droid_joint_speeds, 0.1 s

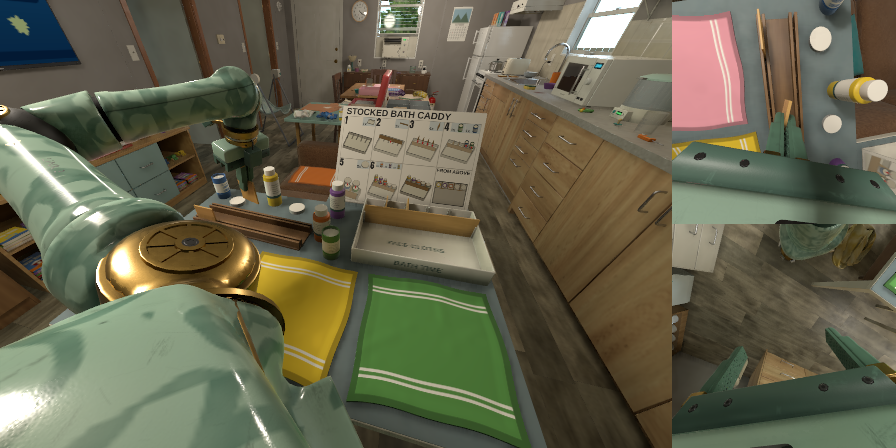R joints 141 62 -101 117 -109 129 -170, 400 -286 238, 0 0 -100, 0 100 0, 110. L joints 83 127 -67 113 130 -119 -37, 190 641 150, -10 23 -97, 90 43 1, 3. Torso joints 255. Base. Head 62 38. Camera 142 77 433, 37 70 -61, 88 -47 0

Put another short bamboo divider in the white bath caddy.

[0.00, -0.01, 0.00, -0.01, 0.00, 0.00, 0.00, 0.00, -0.28, -0.31, 0.38, 0.12, 0.13, -0.08, 0.06, 1.00, 0.000, 0.000, 0.000, 0.00, 0.00, 0.00]
